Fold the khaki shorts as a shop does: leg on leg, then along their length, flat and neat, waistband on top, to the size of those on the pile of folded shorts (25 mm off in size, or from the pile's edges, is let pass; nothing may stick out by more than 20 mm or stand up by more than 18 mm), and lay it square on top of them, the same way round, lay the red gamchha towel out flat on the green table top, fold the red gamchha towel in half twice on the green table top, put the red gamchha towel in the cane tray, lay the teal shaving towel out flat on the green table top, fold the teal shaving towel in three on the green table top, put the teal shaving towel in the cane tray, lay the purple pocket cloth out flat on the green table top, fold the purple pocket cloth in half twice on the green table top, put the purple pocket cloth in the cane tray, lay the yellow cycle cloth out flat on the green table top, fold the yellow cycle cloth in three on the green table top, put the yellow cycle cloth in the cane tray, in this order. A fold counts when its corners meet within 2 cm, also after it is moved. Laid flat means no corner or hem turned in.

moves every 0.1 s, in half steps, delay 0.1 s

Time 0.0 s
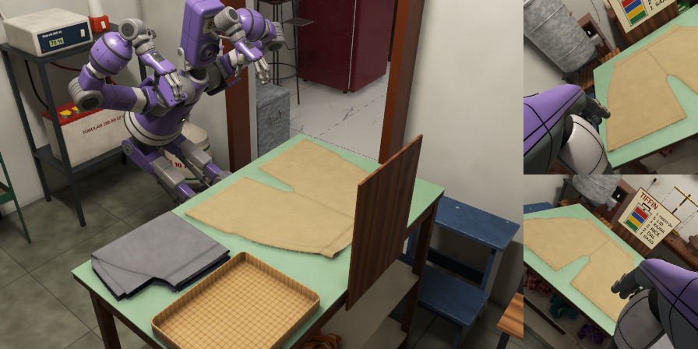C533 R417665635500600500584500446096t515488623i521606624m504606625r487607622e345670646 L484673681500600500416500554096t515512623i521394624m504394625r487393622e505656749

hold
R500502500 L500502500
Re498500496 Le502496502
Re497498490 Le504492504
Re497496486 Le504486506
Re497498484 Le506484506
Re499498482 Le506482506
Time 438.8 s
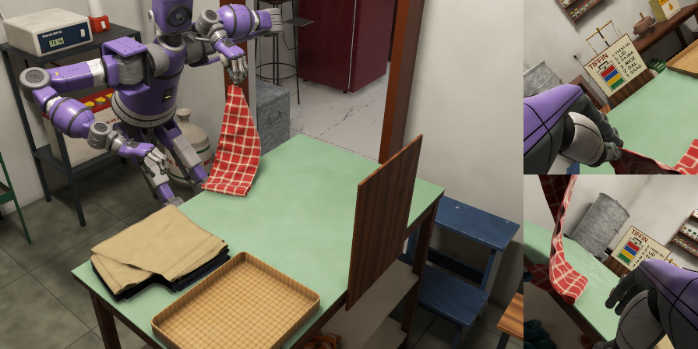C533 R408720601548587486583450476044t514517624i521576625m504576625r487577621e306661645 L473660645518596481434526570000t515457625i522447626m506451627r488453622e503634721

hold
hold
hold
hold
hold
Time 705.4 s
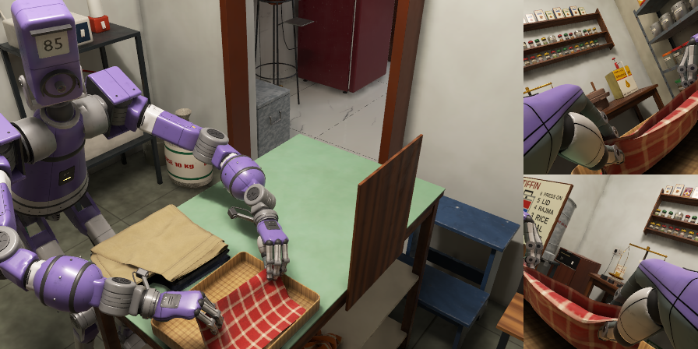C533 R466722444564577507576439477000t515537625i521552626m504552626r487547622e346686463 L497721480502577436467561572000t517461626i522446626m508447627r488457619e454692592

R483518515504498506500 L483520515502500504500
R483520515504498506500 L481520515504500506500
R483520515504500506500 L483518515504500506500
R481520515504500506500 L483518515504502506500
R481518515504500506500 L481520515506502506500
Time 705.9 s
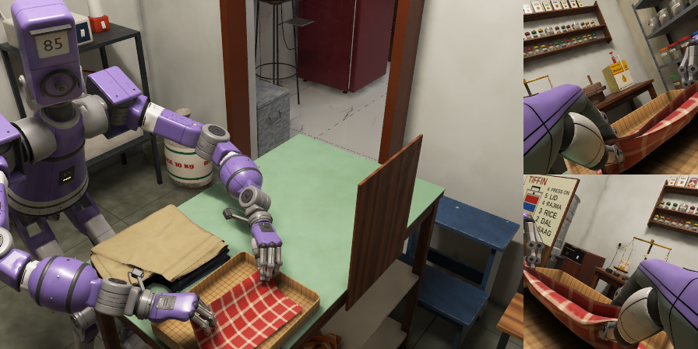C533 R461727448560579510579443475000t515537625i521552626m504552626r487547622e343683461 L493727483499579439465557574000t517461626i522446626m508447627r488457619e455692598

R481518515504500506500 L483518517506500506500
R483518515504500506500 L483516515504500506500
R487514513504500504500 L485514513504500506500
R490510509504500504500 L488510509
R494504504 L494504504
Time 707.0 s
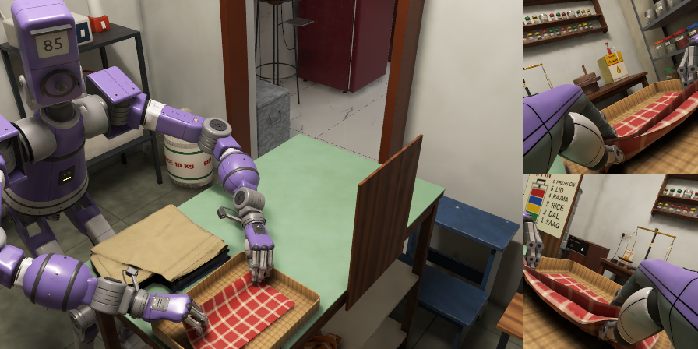C533 R456731452556582513581448473000t515537625i522552626m505553626r487549622e341680459 L488731488494582442462552577000t515461625i519446626m505446627r488455620e456689601

Rt500488499i499516500m499514499r500516500 Lt500514499i502489499m499487499r499481502
Rt500484500i499518500m500515500r501509499 Lt499517500i501486499m499486499r501487499
Rt500488501i500510499m500508500r501505499 Lt499512501i500491500m500491500r501492499
Rt500496500i500503499m500503500 Lt500504500i500496500m500497500
Ri500499500
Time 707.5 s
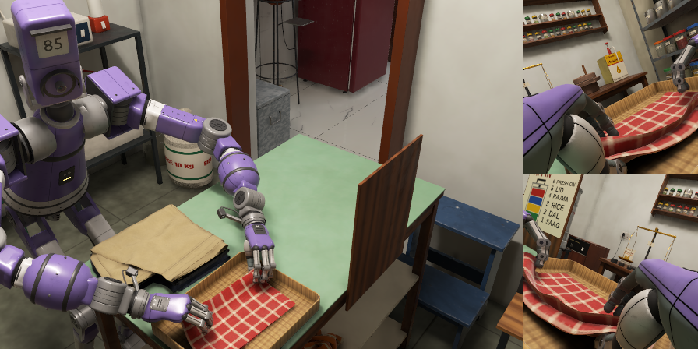C533 R456731452556582513581448473030t515524624i521570625m504569625r488567622e341680459 L488731488494582443462552577031t515476624i521430625m504430625r488432621e456689601

Rt500501500m500499500 Lt500499500i500501500
Ri500499500
hold
R498498502
L498498500
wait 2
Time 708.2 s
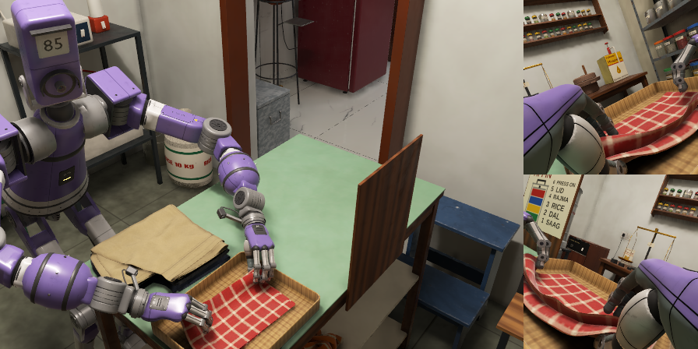C533 R456731452556582513581448473028t515525624i521568625m504568625r488568622e341679459 L488731488494582443462551577029t515475624i521431625m504431626r488431622e456688602

hold
R492500504 L494498508
R485496509 L489496515
R475488514 L483488523
R471482518e475470487 L479482525
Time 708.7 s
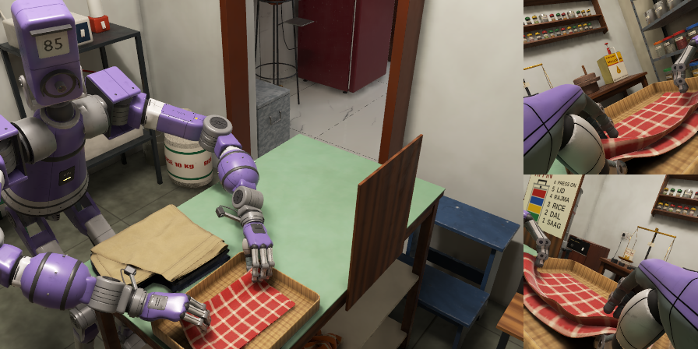C533 R454731453556582513581448473028t515525624i521568625m504568625r488568622e338676458 L486731490495582442462552577029t515475624i521431625m504431626r488431622e458685605

R473474516e475466489 L479474523
R479468513e481460491 L481468519
R485464509e488456493 L487464515
R487466509e492454494 L491466513
R488462507e492452496 L493462510
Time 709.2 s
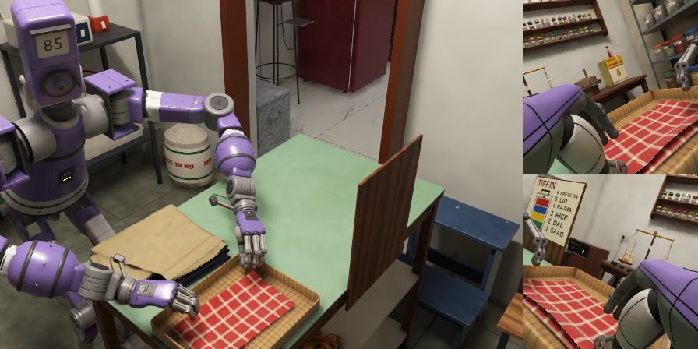C533 R448723457556581513581448472028t515525624i521568625m504568625r488568622e334666455 L482723495495581442462552577029t515475624i521431625m504431626r488431622e461667608

R490460507e492452498 L492458508
R492458504e494454500 L490460507
R494456504 L492458504
R494456504 L494456504
R496458504 L496456504
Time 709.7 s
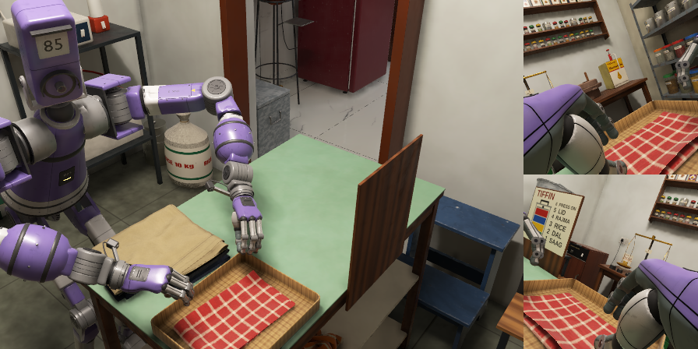C533 R446713458556581513581448473028t515525624i521568625m504568625r488568622e332654456 L480713497495582442462552577029t515475624i521431625m504431626r488431622e460655610

R498462502 L498460502
R500470500 L500470500
R500484500 L500486500
hold
hold
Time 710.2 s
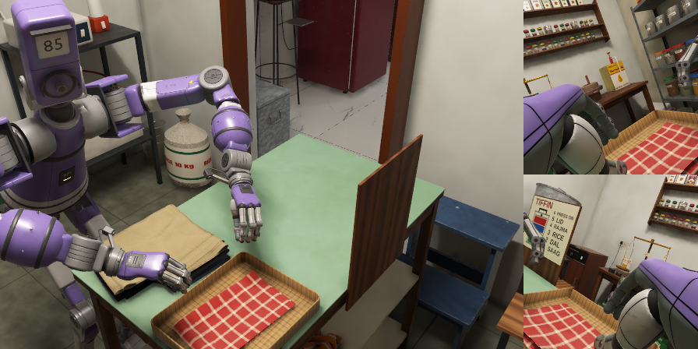C533 R446705458556582513581449473028t515525624i521568625m504568625r488568622e331648456 L480705498494582443462551577029t515475624i521431625m504431626r488431622e460650610

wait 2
B499503500
B497506500
B495509500
L500498502 B494511500
B493514500
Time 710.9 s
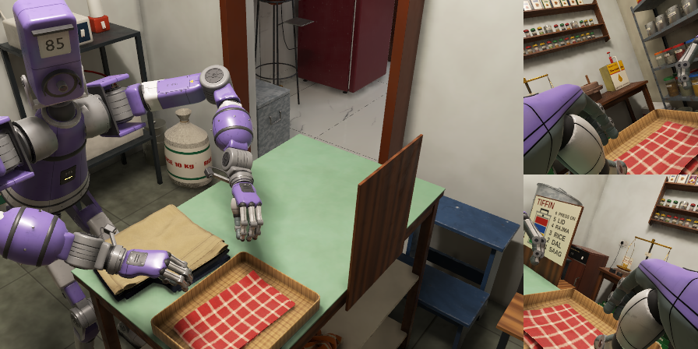C533 R446705461556582513581448473028t515525624i521568625m504568625r488568622e332649460 L481705501494582443462551577029t515475624i521431625m504431626r488431622e461650614

B492517500
B490519500
B489522500
B488525500
B487527500
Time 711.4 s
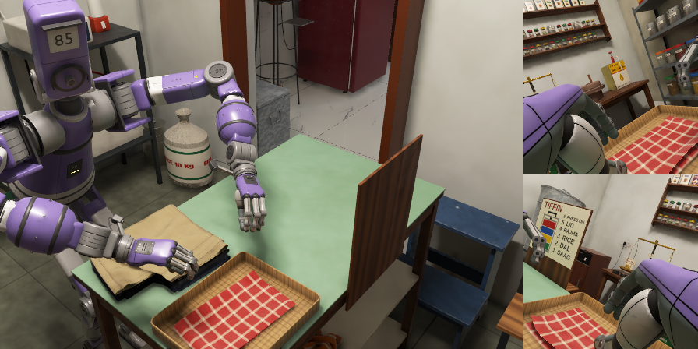C533 R449705472556582513581448473028t515525624i521568625m504568625r488568622e335649471 L483705511495582443462551577029t515475624i521431625m504431626r488431622e464650625

B485529500
B484531500
B483533500
B482536500
B482536500
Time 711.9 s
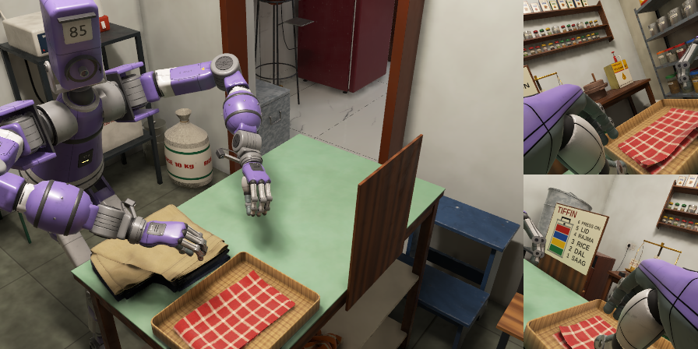C533 R453705489556582513581448473028t515525624i521568625m504568625r488568622e340649489 L488705528494582443462551577029t515475624i521431625m504431626r488431622e468650643

B481538500
B481539500
B480540500
B480541500
B480541500
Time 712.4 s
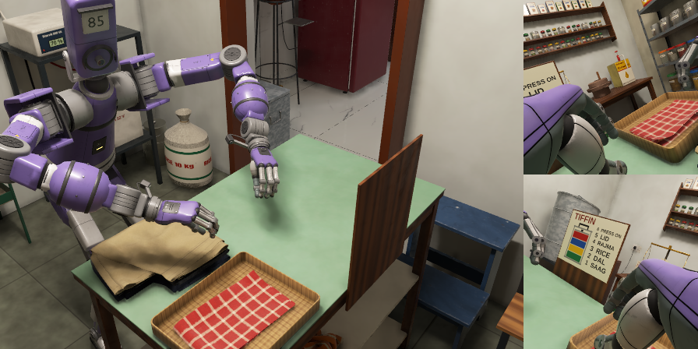C533 R459705511556582513581448473028t515525624i521568625m504568625r488568622e346649511 L493705550494582443462551577029t515475624i521431625m504431626r488431622e474650665

B479542500
B479542500
B478542500
B479542500
B479542500
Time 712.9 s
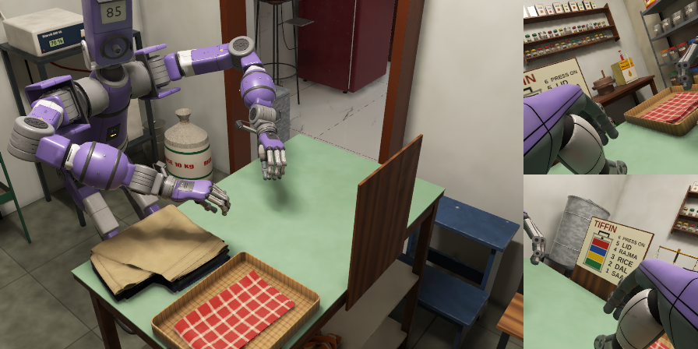C533 R465705534556582513581448473028t515525624i521568625m504568625r488568622e352649534 L499705573494582443462551577029t515475624i521431625m504431626r488431622e480650688

B480541500
B480539500
B481538500
B481538500
B482536500
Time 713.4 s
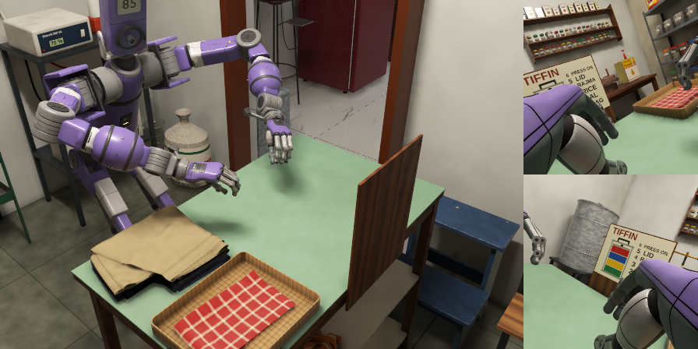C533 R471705556556582513581448473028t515525624i521568625m504568625r488568622e357649556 L505705595494582443462551577029t515475624i521431625m504431626r488431622e486650710

B483535500
B484532500
B485530500
B485529500
B487527500
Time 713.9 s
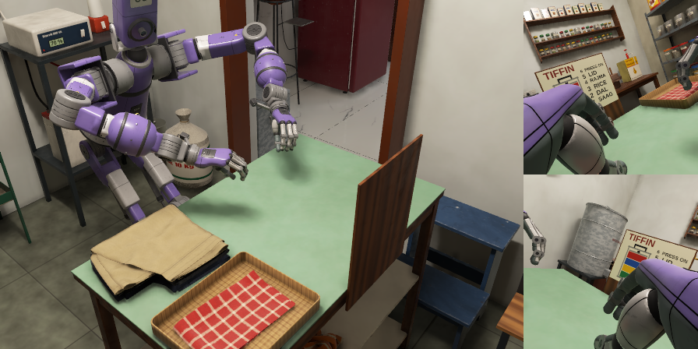C533 R476705575556582513581448473028t515525624i521568625m504568625r488568622e362648574 L510705614494582443462551577029t515475624i521431625m504431626r488431622e490650728

B488524500
B489521500
B490519500
B492517500
B493514500
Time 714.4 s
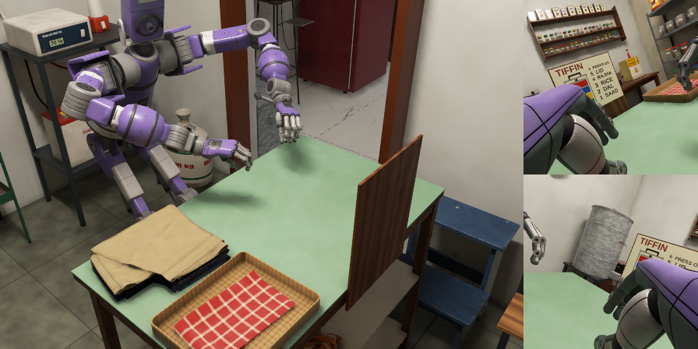C533 R479705587556582513581448473028t515525624i521568625m504568625r488568622e365648586 L513705627494582443462551577029t515475624i521431625m504431626r488431622e493650740

B495511500
B496508500
B498505500
hold
hold
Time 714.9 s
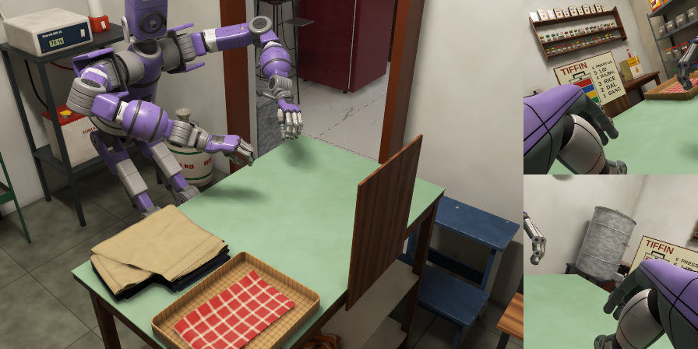C533 R481705592556582513581448473028t515525624i521568625m504568625r488568622e366648590 L515705632494582442462552577029t515475624i521431625m504431626r488431622e495650744

hold
hold
hold
R484502505498500500500t500497500i500503500m500503500r500504500 L493502514500502498500t500503500i500497500m500498500r500498500
R467506510496498500500t500492500i500509500m500509500r500509500 L486506531502502496500t500508500i500492500m500492500r500492500
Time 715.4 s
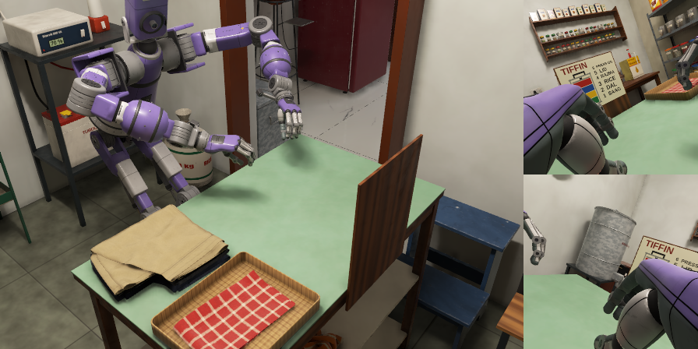C533 R480705592556582513581448473028t515525624i521568625m504568625r488569622e366648590 L515705631494582443462551577029t515475624i521431625m504431626r488431622e495650745

R445512517494496500500t500486500i500514500m500514500r500514500 L475512552502504494500t500513500i500487500m500487500r500488500
R433518522492494502500t500487500i500513500m500513500r500512500 L468516562502504492500t500513500i500487500m500487500r500487500
R429520524492494502500r500508500 L466522566504504492500
R429524524492496502500 L464524564504506492500e488512561
R431528526492494502500 L462528562504506492500e486526569
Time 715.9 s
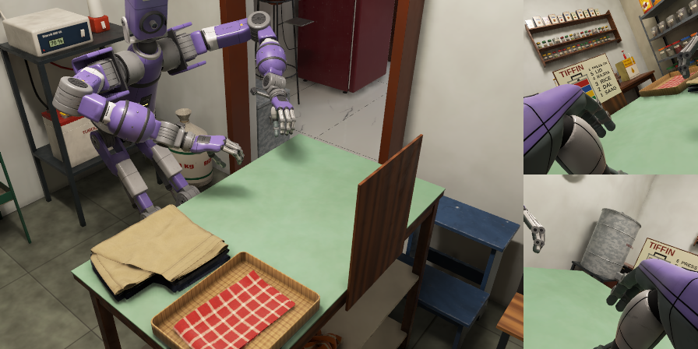C533 R465709597555583510583448479059t515510625i521584625m504584625r488584622e352648589 L508709646498583444468552579059t515490624i521416626m504416626r488416622e492648758

R435528526490494501500 L461530558504506492500e485532559
R433532526490494501500 L459532555504506492500e483526555
R432536528490496503500 L455536555504506492500e481530555
R434538530490496503500e442530505 L453536553501504490500e479532553
R432542532488496501500e432546508 L451542555501502490500e477534553
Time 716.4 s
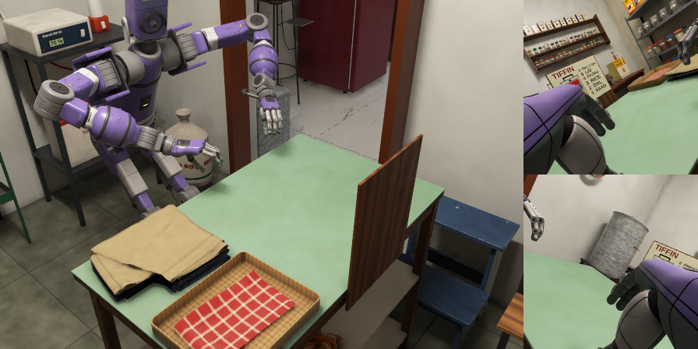C533 R448717604554584505584447487060t515509624i521584625m504584625r488584622e338652590 L497717661502584446476553581060t515491624i521416625m504416626r488416622e488656773

R434548530488496501500e435554512 L453548551503504490500e475542548
R442550528490498503500e445550515 L457550545503504490500e476542539
R457556523490500503500e467548510 L466556532505500490500e485538523
R473556516492504504500e488540505 L477556519506496492500e498530500
R485566511496512506500e512540497 L485566509508488498500e509530483
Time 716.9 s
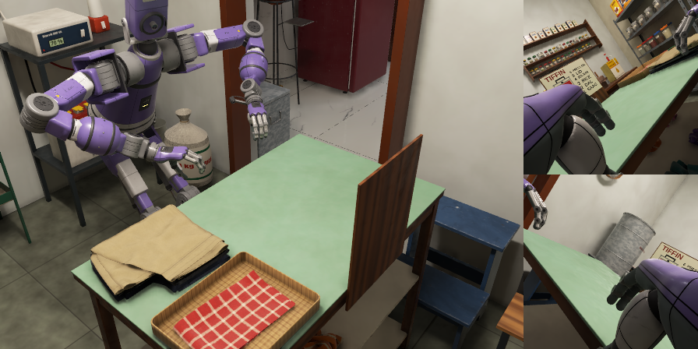C533 R433730611553585497585447493060t515509624i521584625m504584625r488584622e327665593 L487730672510585448482553583060t515491624i521416625m504416626r488416622e483665781

R492570506500518508500e528540494 L486568501508482502500e518532467
R496574506503522510500e536546494 L484576495510478503500e523540455
R498578506503522512500e542548493 L483578491510478503500e525544444
R498566504501518510500 L487566491508482504500
R500548502500512506500 L491548490506488502500
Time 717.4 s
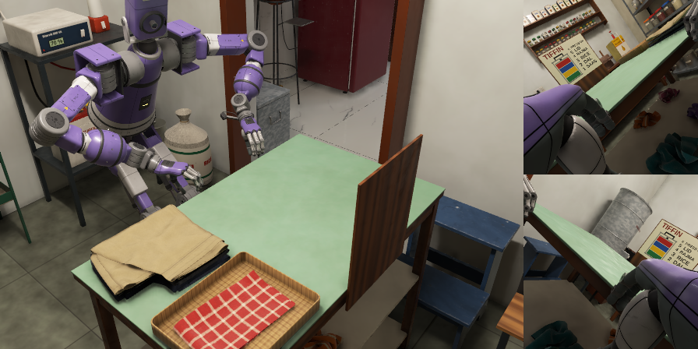C533 R431749612544589490587455479060t515509624i521584625m504584625r488584622e336676591 L483749672516589457468546583060t515491624i521416625m504416626r488416622e489675769

R500526502 L496528494
R500510500500502500500 L496510498500498500500
hold
hold
hold
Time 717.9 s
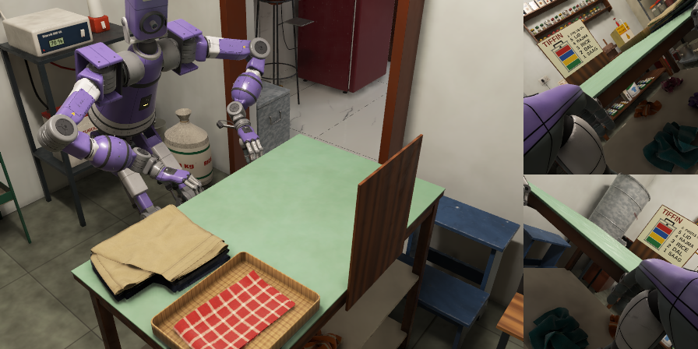C533 R431754612542590488586456475060t515509624i521584625m504584625r488584622e338678591 L482754671518590459464544582060t515491624i521416625m504416626r488416622e489677766

R500504500e496508502 L500506500e498508504
R500516500e490524503 L500516500e494524508
R500528500e488538505 L500528502502500500500e493538512
R498538500500500502500e488548505 L500536502e493546512
R498546500e490554505 L500546502e495554510
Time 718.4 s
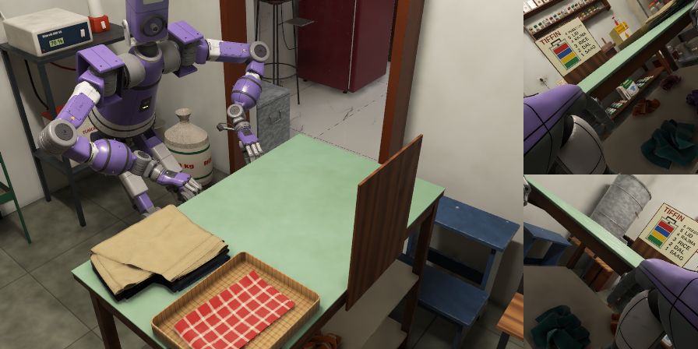C533 R431759612542590488587457475060t515509624i521584625m504584625r488584622e336685592 L482759671518590460464543583060t515491624i521416625m504416626r488416622e488684768

R500550502e492558502 L500552500e496558506
R500550500e494558502 L500552500e496558506
R500546500e494554502 L502546500e498552506
R500546500e494554502 L500546500e498552506
R500546500e494552500 L500544500e498552504
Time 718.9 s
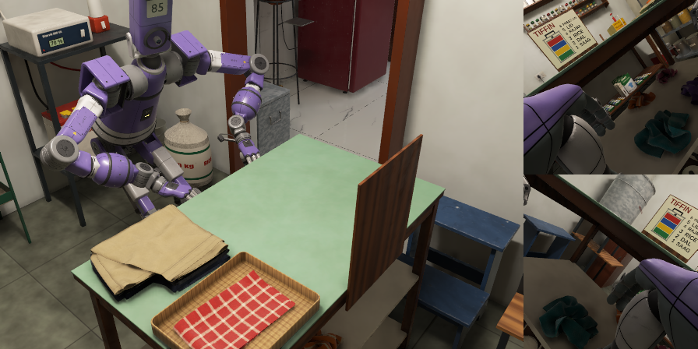C533 R431772613541590488587457475060t515509624i521584625m504584625r488584622e334700592 L482772671518590460464543583060t515491624i521416625m504416626r488416622e488698770

R500544500e496550500 L500544500e498550504
R500542500e496548500 L500542500e500548504
R502542500e496550500 L500542500e500548504
R500544500e496550498 L500544500500500502500e500550504
R500542500e496550498 L500544498e500550504
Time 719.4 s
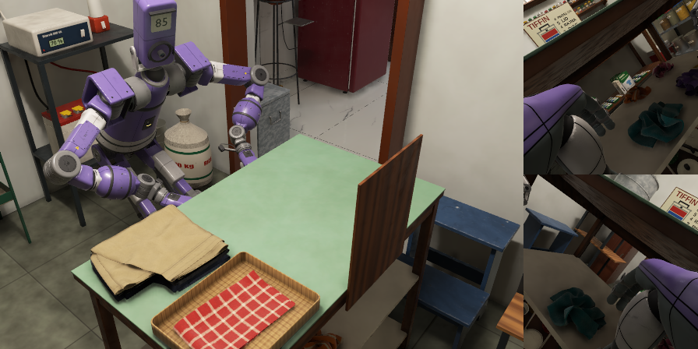C533 R431783613541590488587457475060t515509624i521584625m504584625r488584622e333713592 L482784671517590460464543583060t515491624i521416625m504416626r488416622e487711771

R500544500e496550498 L500544498e500550504
R500546500e496552498 L500544500e500550504
R500546500e496552498 L502544500e500550504
R500542500e496550498 L502542500e502550504
R502542500e496550498 L500542500e502550504
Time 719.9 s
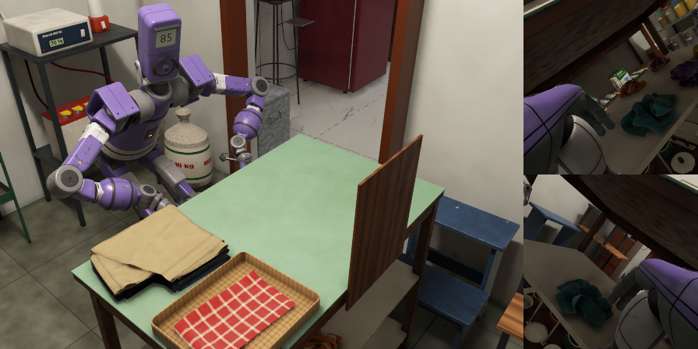C533 R431795613542590488587457475060t515509624i521584625m504584625r488584622e332726592 L482795671517590460464543583060t515491624i521416625m504416626r488416622e488724772

R500546498e496554498 L498546500e500554504
R500544498e496554498 L500546500e500554504
R500542500e496552498 L502542500e500552504
R500542502e494552498 L500540500500500498500e500552506
R502530500e492546498 L500530500e500546508
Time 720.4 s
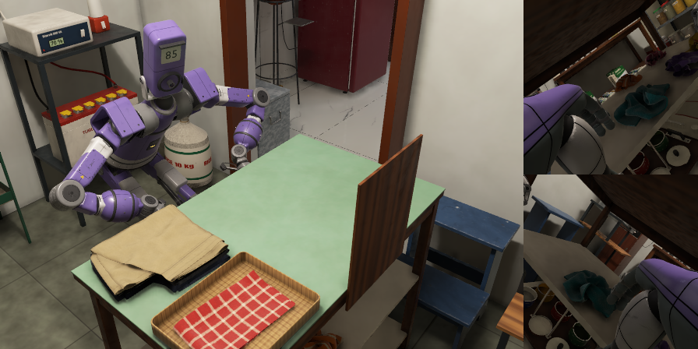C533 R431806613541590488587457475060t515509624i521584625m504584625r488584622e331739591 L482806671517590460464543583060t515491624i521416625m504416626r488416622e488738773

R500520500e492536500 L500520500e498534508
R500508500500500498500e492520502 Le496518506
hold
hold
hold
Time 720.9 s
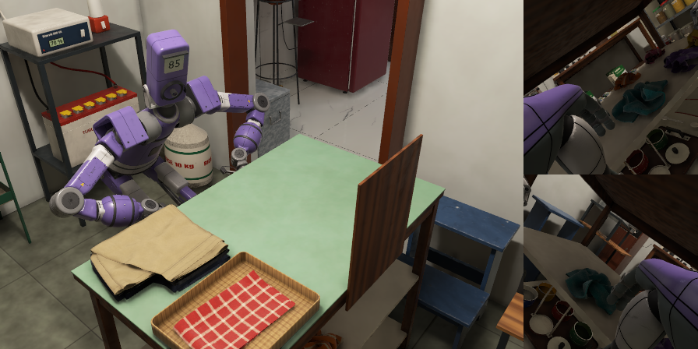C533 R431808612542590488586456475060t515509624i521584625m504584625r488584622e330744592 L482808671518590460464544582060t515491624i521416625m504416626r488416622e488742774

R506506492500502498500t500502500i500499500m500499500r500499500 L503508488496498498500t500501500m500499500r500499500
R511510481498502494500m500500501r500495500 L508512473492496496500t500503500i500497500m500497500r500497500
R520514471495504488500t500510499i500494500m500497500 L515518457488494495500
R526516464495504484500t500502500i500498500m500498500r500499500 L519524445486494493500
R528516460495504484500t500506500i500496500m500497500r500499500 L520528441486494493500
